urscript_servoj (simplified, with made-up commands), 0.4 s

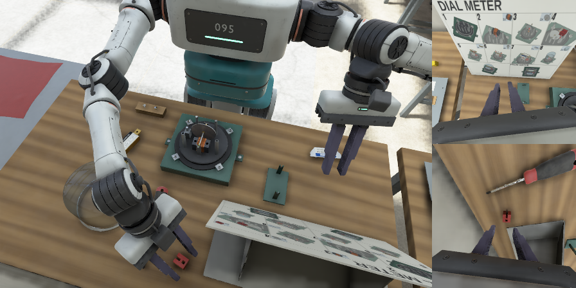R joints 85 2 -70 40 -96 77 -31, 658 23 944, 17 38 -91, -91 41 0, 50. L joints 98 68 -67 125 -90 104 65, 422 303 1075, 38 6 -92, 16 -99 0, 22. Torso joints 338. Base. Camera 747 111 1586, -53 -11 -84, -22 97 1
right: servoj([1.4798, 0.0344, -1.2209, 0.6939, -1.6787, 1.3415, -0.5414])
right: rq_move(156)
left: servoj([1.7155, 1.1804, -1.1619, 2.1845, -1.5784, 1.8238, 1.1311])
left: rq_move(210)
set_torso([0.338])
set_base([0.000, 0.000, 0.0000])

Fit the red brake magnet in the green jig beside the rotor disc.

right: servoj([1.4414, 0.0267, -1.2217, 0.6611, -1.6647, 1.3256, -0.6585])
set_base([0.000, 0.000, 0.0001])
